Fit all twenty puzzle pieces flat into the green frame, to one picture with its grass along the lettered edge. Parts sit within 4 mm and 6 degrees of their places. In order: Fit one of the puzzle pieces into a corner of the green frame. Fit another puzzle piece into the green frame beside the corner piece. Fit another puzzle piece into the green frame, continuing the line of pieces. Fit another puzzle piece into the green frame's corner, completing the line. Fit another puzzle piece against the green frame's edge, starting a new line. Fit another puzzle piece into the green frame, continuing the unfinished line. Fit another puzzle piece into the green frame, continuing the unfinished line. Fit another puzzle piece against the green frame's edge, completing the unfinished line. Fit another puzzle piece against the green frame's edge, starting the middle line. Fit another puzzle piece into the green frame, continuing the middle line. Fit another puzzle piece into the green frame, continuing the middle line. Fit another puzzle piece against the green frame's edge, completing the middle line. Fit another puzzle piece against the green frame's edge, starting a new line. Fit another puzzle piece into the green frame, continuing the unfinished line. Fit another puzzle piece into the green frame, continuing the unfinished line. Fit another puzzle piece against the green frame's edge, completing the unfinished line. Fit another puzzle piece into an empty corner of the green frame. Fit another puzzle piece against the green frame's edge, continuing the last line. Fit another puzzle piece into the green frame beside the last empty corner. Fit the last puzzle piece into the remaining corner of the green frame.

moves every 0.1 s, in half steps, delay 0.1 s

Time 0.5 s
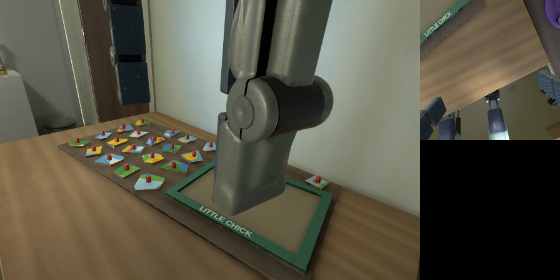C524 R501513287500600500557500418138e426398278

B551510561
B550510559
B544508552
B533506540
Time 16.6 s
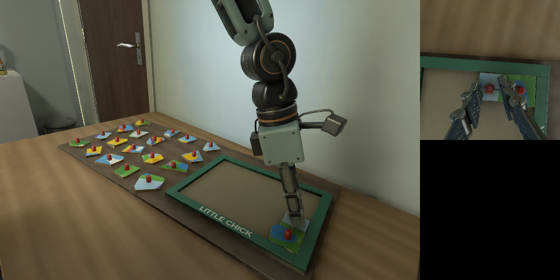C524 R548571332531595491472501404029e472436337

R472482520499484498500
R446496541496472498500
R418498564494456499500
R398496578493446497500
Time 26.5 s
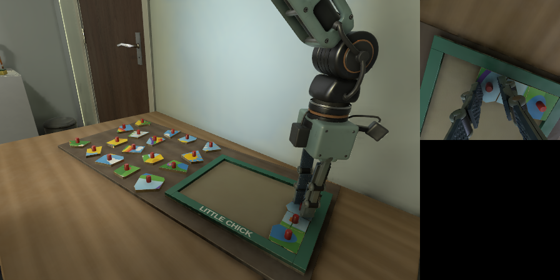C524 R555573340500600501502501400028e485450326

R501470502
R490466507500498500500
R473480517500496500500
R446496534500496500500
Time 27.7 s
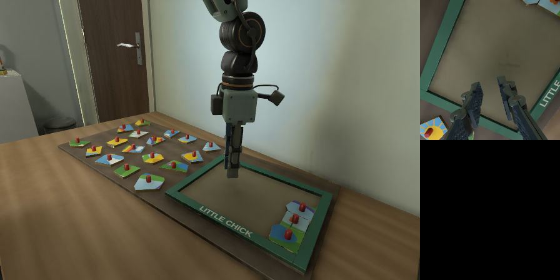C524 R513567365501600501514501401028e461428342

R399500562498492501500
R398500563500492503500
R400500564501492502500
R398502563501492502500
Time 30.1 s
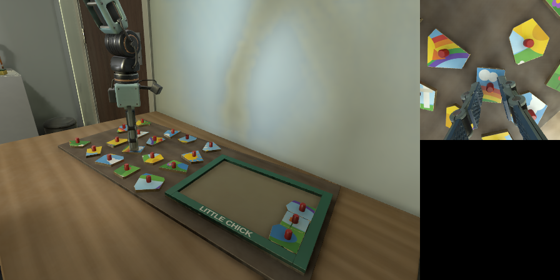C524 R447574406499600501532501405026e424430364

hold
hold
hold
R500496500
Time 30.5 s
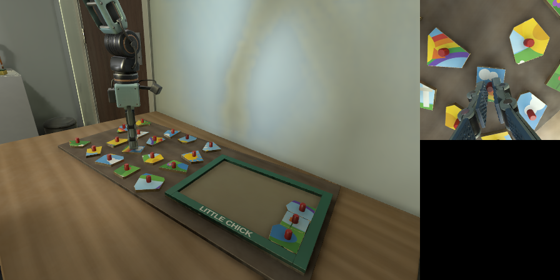C524 R447574406499600501532501405011e424430364

R500478500
R503458498
R520452490500496500500
R542460480500490500500
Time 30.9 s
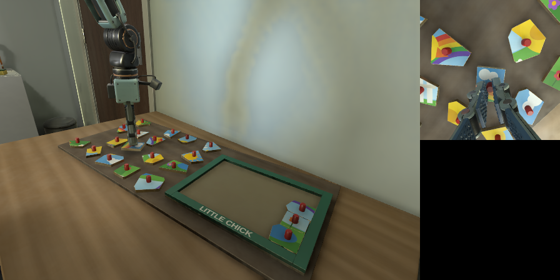C524 R447568405500600501532501405011e424425360

R573478465500484500500
R600490454499478498500
R609498447500474500500
R612496447500472500500
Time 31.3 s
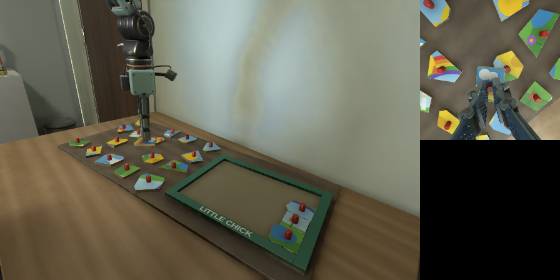C524 R465564397500600501545501411011e437422354

R612496447500472500500
R608498448499474498500
R609500447499474498500
R612498447500474497500e562516466
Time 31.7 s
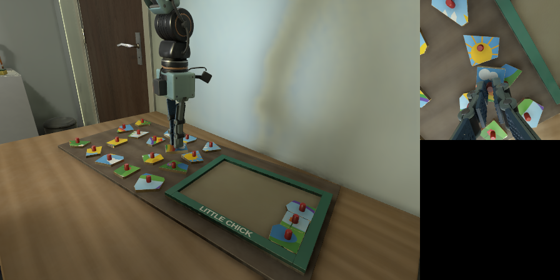C524 R486563387499600501561501420011e449423348

R612498447502474499500e560518464
R611500445499472498500e564524462
R612502447499472498500e564530459
R610502448500474497500e561534459
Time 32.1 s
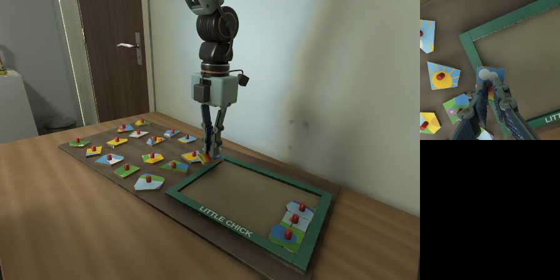C524 R513563374500600500577501436011e466430338

R612502447502474499500e559538458
R609502447502474499500
R610504448500472497500
R609504449500474497500
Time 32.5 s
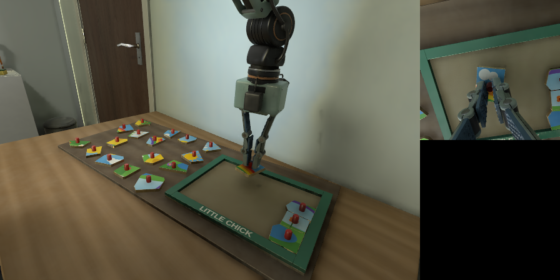C524 R538564363499600501588501453011e479439328

R607502451500474497500
R598504455500476497500
R575510464499482498500
R544516479499490498500
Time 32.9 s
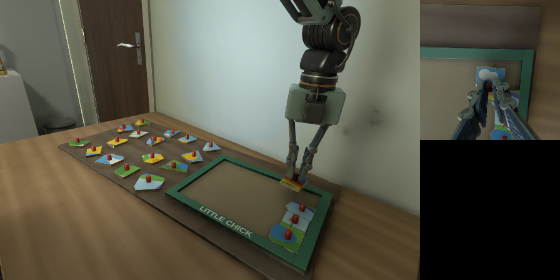C524 R558564354500600501595500469011e487451322

R521522492500496497500
R509524499
R500518500
R498506501
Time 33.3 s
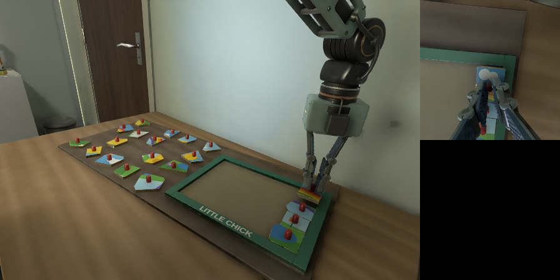C524 R564569351500600501596500474011e490459321

hold
hold
hold
R500502500
R500504500501498502500
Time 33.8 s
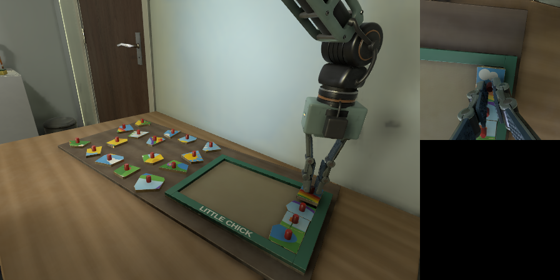C524 R564569351501600501596500473011e490459321

R500510500
R500514500
R498516501
R500512500
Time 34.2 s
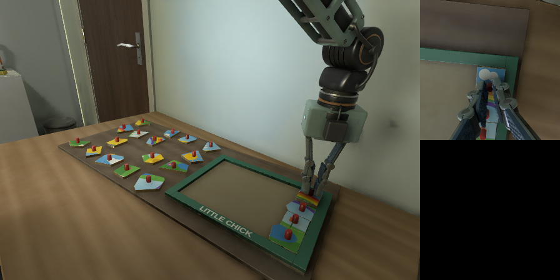C524 R564572351500600502597501474011e491461321

hold
hold
R500502500500500500517
hold
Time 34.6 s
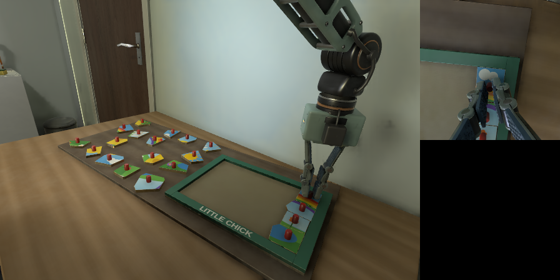C524 R564573351500600502597501474011e491462321

hold
hold
R500496500
R500480500
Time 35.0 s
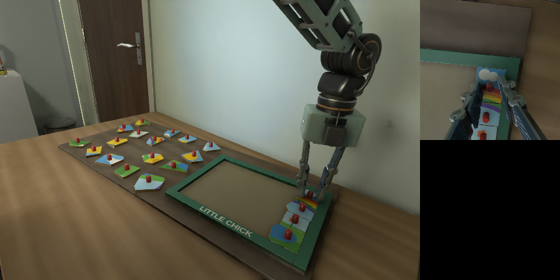C524 R564573351500600502597501474028e491462321

R497464502
R480470507500504500500
R457488516500508500500
R428496527500514500500
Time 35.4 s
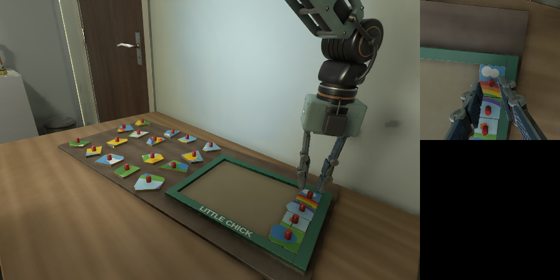C524 R562568351500600502596501473028e490456321

R401494536500520503500
R389494540500522503500
R389496540498524501500
R389498540498524501500
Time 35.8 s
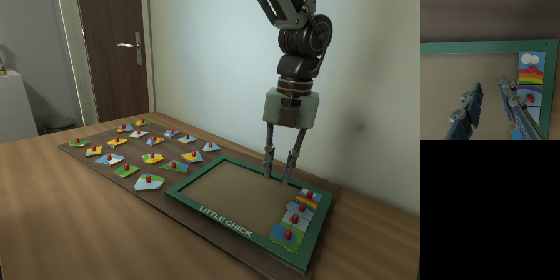C524 R542567359500600502592501461028e481441326

R388498543500522503500
R387500541500522503500
R390502539498522501500
R385504543498522501500
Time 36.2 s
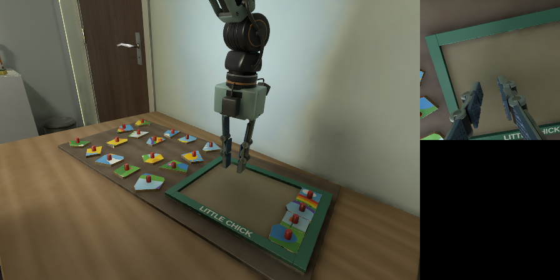C524 R515566368500600501582501443028e466428336

R390504542498522501500
R391504541500522503500
R399506538501520502500
R424512527500516500500
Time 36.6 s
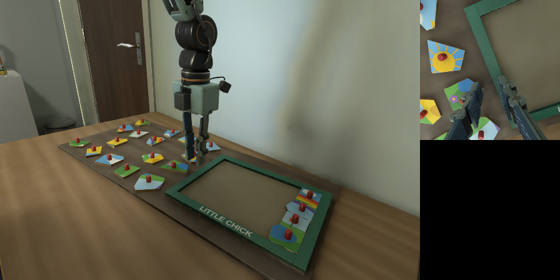C524 R491567377500600501572501431028e453424345

R454516518498510501500
R479512508
hold
hold
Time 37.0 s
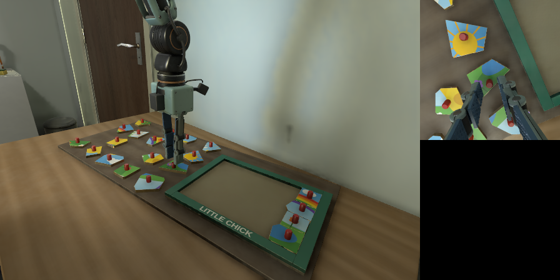C524 R482570380500600500567500426028e450424348

hold
R501512502
R500522500
R500522500
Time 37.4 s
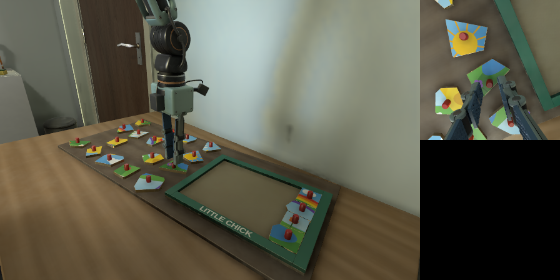C524 R482571380500600500568500426028e450425348

R500514500
R500508500
R500504500500500500472
hold
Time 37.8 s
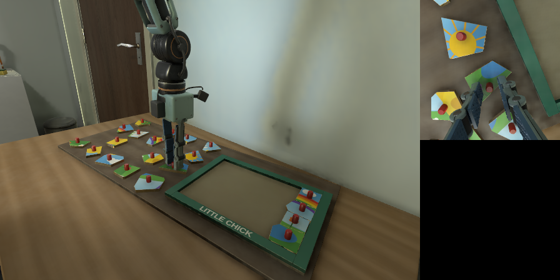C524 R482574380500600500568500426028e452427350

hold
hold
hold
hold
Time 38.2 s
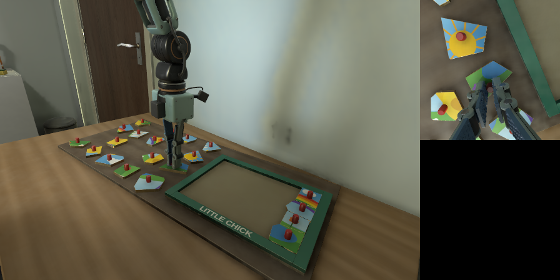C524 R482574380500600500568500426011e452427350

R500498500
R500478500
R500456497
R511450485500504500500
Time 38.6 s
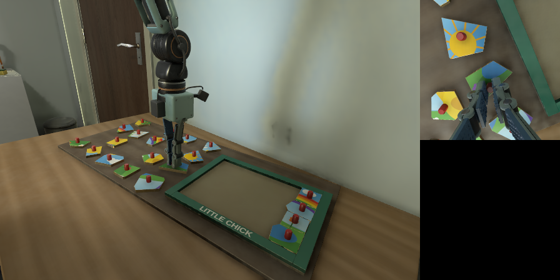C524 R482571380500600500568500426011e450424348

R527460469500506500500
R547476445501512502500
R564488425501516502500
R573494416500518500500
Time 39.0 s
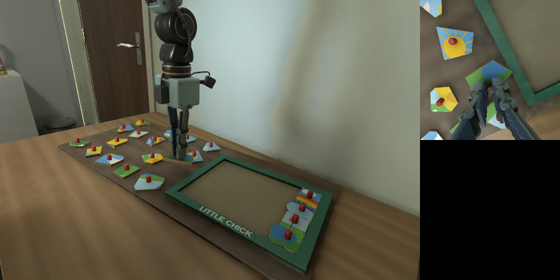C524 R488564374500600501564501423011e451420342

R573496416500518500500
R570498418499516498500
R573500416499516498500
R573502416497518500500
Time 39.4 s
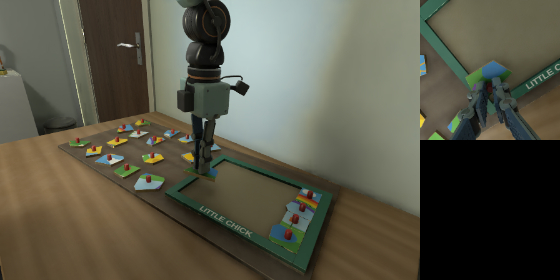C524 R504563356500600501553501415011e460420332

R570504416498518501500
R568506420500516500500
R563506426500514497500
R548512444499512498500
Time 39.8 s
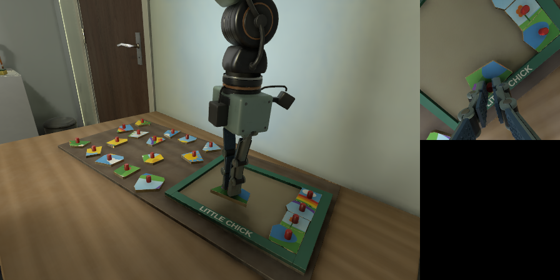C524 R521564336499600501541501409011e471424321

R528516467500508500500
R512522486
R504526495
R500518500499500498500
